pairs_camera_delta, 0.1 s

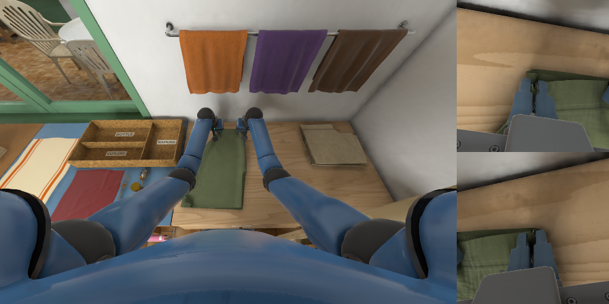R 72 -133 932, -21 16 96, 98 6 20, 9. L -54 -130 930, 22 16 96, 98 -4 -21, 7. Base. Head 0 58. Camera 1539, 0 -53 -85

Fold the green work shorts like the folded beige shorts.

R: position x=+0 y=-1 z=-5 rotation rx=+0.5 ry=+0.0 rz=+0.0 grip=-1 | L: position x=+0 y=-1 z=-3 rotation rx=+0.5 ry=+0.0 rz=+0.0 grip=-3 | base forward=+0 left=+0 turn_left=+0.0
